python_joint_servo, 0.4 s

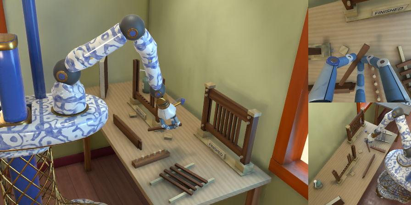R joints 28 47 21 120 -3 -8 105, 543 -22 837, 42 16 -89, -40 -85 -35, 10, tips 0 -17 147, 7 8 144, -8 8 144. Torso joints 591. Base. Camera -12 -1296 1635, 30 85 -44, 95 -32 4
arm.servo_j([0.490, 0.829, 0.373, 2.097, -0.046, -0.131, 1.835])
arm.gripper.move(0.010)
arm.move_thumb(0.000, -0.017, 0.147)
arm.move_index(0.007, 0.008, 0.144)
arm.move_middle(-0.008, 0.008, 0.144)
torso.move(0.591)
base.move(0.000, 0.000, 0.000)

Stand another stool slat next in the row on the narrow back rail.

arm.servo_j([0.146, 0.752, 0.305, 2.356, 0.175, -0.610, 1.795])
arm.gripper.move(0.000)
arm.move_thumb(0.000, -0.006, 0.142)
arm.move_index(0.003, 0.002, 0.141)
arm.move_middle(-0.004, 0.002, 0.141)
